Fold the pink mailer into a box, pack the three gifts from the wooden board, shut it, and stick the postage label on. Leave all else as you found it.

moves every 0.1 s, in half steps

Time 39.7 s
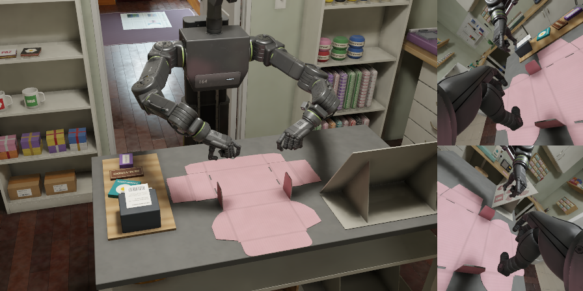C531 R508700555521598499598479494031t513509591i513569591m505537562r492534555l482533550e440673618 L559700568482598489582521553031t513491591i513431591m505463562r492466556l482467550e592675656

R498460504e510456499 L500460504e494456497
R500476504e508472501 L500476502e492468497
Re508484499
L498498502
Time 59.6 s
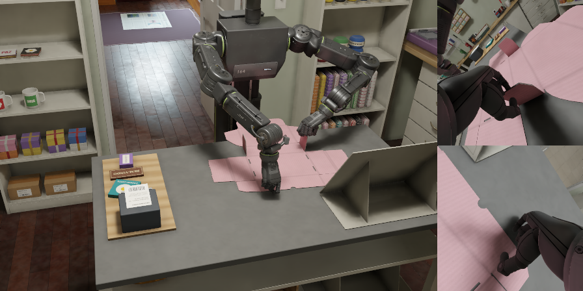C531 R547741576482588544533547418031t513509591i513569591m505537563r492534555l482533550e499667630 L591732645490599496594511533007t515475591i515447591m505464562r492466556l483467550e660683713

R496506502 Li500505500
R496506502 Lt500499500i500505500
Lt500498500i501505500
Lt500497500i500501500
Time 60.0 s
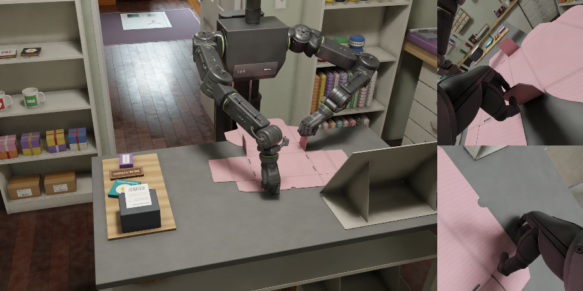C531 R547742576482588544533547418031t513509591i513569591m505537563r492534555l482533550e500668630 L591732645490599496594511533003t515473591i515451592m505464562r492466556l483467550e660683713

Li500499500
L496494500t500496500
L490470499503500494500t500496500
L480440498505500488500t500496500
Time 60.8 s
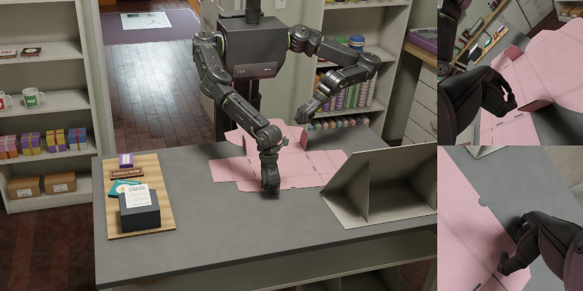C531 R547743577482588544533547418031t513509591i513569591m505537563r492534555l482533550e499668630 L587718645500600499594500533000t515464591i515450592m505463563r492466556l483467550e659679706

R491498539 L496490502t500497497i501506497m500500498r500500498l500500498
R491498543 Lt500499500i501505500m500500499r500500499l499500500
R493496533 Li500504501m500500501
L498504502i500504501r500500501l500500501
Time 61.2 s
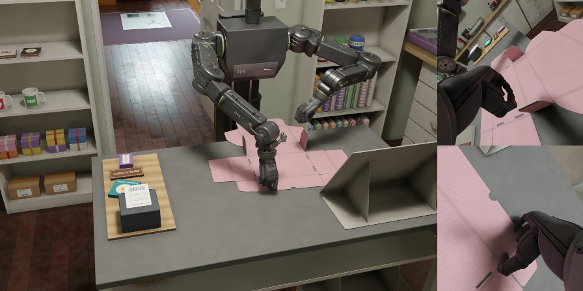C531 R546742583482588543533547418031t513509591i513569591m505537563r492534555l482533550e492664629 L587717645500600499594500533000t515464591i516454592m505464562r492466555l482467550e659679705

L504528502498500504500t500499499i500502499m500500501
L510556503497500510500t500497498i501503498m500500498r500500499l501500498
L514576505495500514500t500496498i501503498r500500498
L514578505495500514500m500500497r500500497
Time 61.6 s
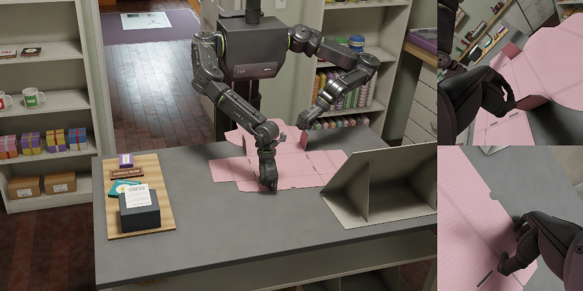C531 R546742583482588544533547418031t513509591i513569591m505537563r492534555l482533550e492664629 L588727645494600498594506533000t515464590i516455592m505464560r492466554l482467548e659682709

L510556505495500510500m500500497l500500498
Lr500499498
R498500502 Ll500499499
Lr500499499l500499499
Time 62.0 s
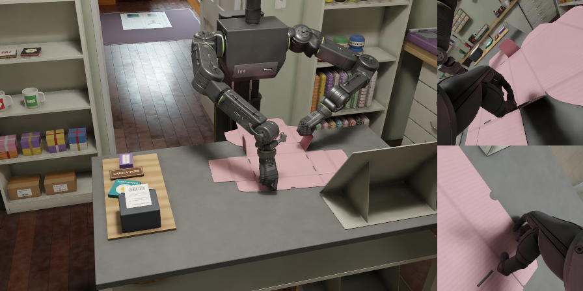C531 R546742583482588544533547418031t513509591i513569591m505537563r492534555l482533550e492664629 L589732645491599496594510533000t514463590i516455592m505464558r492465552l482466547e659684712

Lt500498499
Li500503498
hold
Lt500501501i500500501
L498500500t499514509i498487509m500500502r500500501l500500501
Lt499530513i497471512r500500502
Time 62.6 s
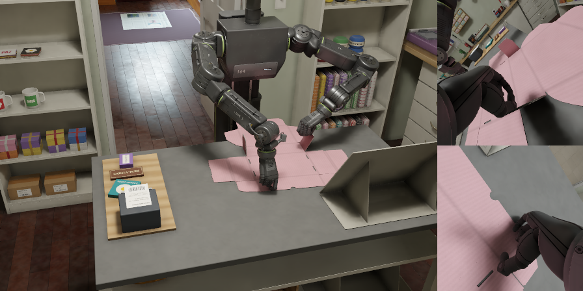C531 R546742584482588544533547418031t513509591i513569591m505537563r492534555l482533550e492664629 L589732645491599496594510533000t514466593i515452595m505464558r492465551l482466546e659684712

Lt499536511i498469509m500500504r500500503
Lt499527505i499477503r500500502l500500501
Lr500500502l500500501
L498476502i500497500l500500501
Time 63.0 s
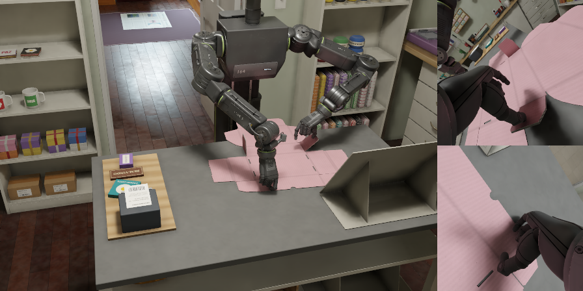C531 R546742584482588544533547418031t513509591i513569591m505537563r492534555l482533550e492664629 L589732645491599496594510533046t513500604i513420604m505464562r492465554l482466548e659684712

L498438502r500501501l501501502e507472493
Re504498502 L481420490502488500500
L449436468504468496500
L425474446506448496500l500500501
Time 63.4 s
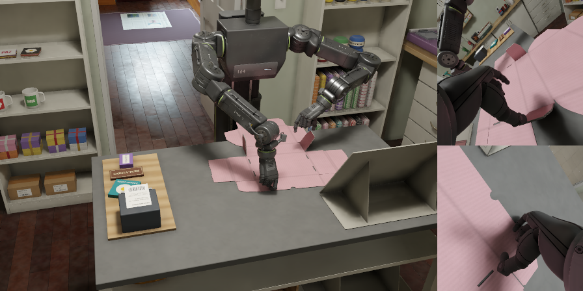C531 R546742584482588544533547418031t513509591i513569591m505537563r492534555l482533550e492663629 L587722643492600497592509539048t513502604i513420604m505464562r492466555l482467550e659680709

L416510431505438494500
L424542430503436494500
L439566437503434494500
L456588451503434494500
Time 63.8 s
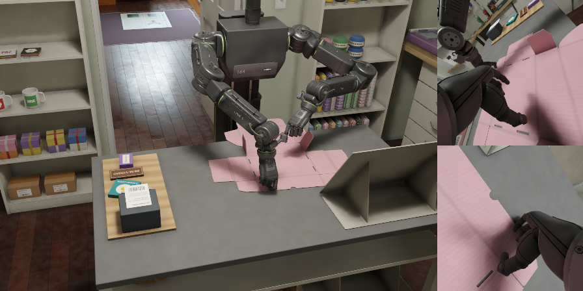C531 R546743583482588544533547418031t513509591i513569591m505537563r492534555l482533550e492663629 L574727631497600499571503570048t513502604i513420604m505464562r492466555l482467550e650687694

L473604468502434494500
L485598483502446494500
L494576495500468496500
L496546500
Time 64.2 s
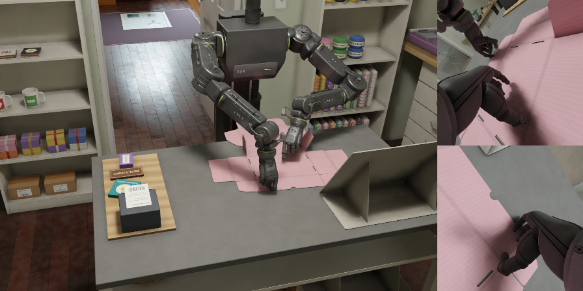C531 R546742584482588544533547418031t513509591i513569591m505537563r492534555l482533550e492663629 L571743627500600501545499589048t513502604i513420604m505464562r492466555l482467550e642698692

R498496504 L498524502
R498490504
R498478506 Li500499500
R497468510
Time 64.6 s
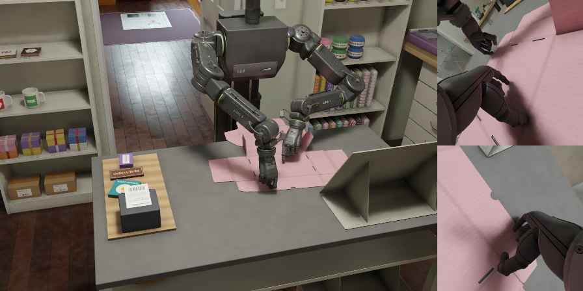C531 R545741584482588544533547418031t513509591i513569591m505537563r492534555l482533550e492662629 L570744627500600500544500590048t512503604i512420604m505464562r492466555l482467550e642699692

R497462516 Lt502499500
R496460522498500500500
R494462529496500498500e472458500
R491466537492498495500
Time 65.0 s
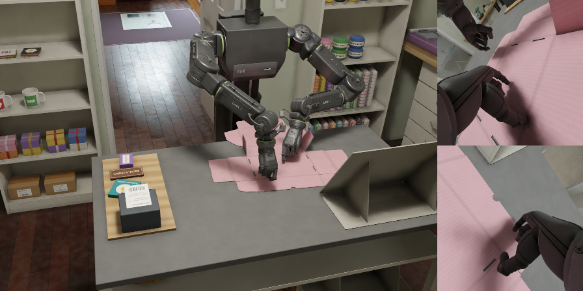C531 R545734588483589542533546417031t513509591i513569591m505537563r492534555l482533550e487656629 L570744627500600500544500590048t512503603i512420604m505464562r492466555l482467550e642699692

R490474545485500493500 Lt503499500
R488484551481500491500
R489492557477500490500
R489502561479500490500e452482508 Li501498501
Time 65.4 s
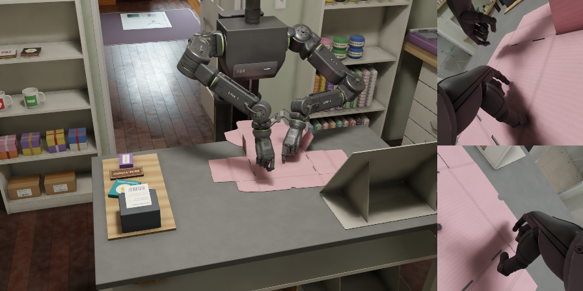C531 R543731596487594532535534413031t513509591i513569591m505537563r492534555l482533550e479648630 L570744627500600500544500590048t512503603i512420604m505464562r492466555l482467550e642699692

R489508563481500491500e454496508 Lt503498500
R489516561483500493500
R489524557485500493500 L500518502
R492532549487500493500 Lt503499500i500498499
